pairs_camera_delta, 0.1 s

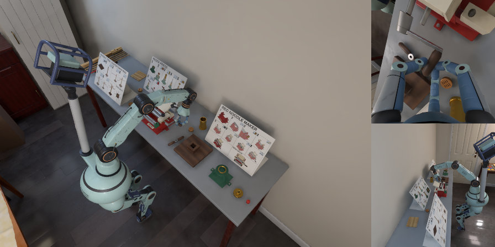R -46 -1 1732, -30 79 53, 66 -23 72, 13, tips 0 -21 147, 7 9 142, -7 9 142. Base. Camera 1396, -2 -65 -76

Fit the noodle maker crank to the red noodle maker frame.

position x=-3 y=-2 z=+2 rotation rx=+0.0 ry=+0.0 rz=+0.1 grip=-13 thumb thumb_x=+0 thumb_y=+15 thumb_z=-7 index index_x=-6 index_y=-8 index_z=-4 middle middle_x=+5 middle_y=-8 middle_z=-4 | base forward=+0 left=+0 turn_left=+0.0
